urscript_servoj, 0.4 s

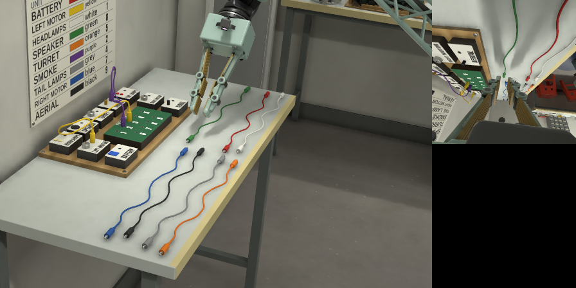R joints 38 64 56 34 89 45, 853 -408 853, 4 69 -72, -100 6 0, 23. Torso joints 25. Camera 309 1178 1577, 27 -86 -44, -94 -34 8
servoj([0.6696, 1.1197, 0.9784, 0.5999, 1.5509, 0.7883])
rq_move(222)
set_torso([0.025])

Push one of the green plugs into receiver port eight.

servoj([0.6932, 1.2554, 0.9052, 0.8061, 1.7377, 0.7574])
